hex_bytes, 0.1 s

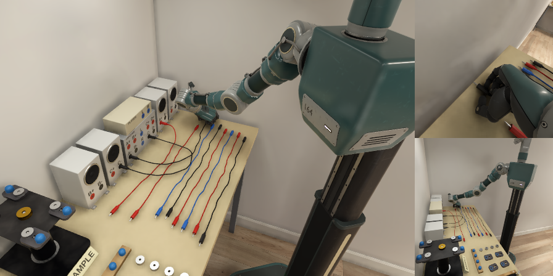R 36 779 1180, 2 92 40, 100 0 -4, 10, tips 17 30 106, 18 65 108, 6 43 74, -10 41 66, -22 39 60. Base. Camera 776, 3 60 80, 100 -4 0

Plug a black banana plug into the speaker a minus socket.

7FF808800800800800E6B80B8158058007F17FF800800800800800800800800800800800800
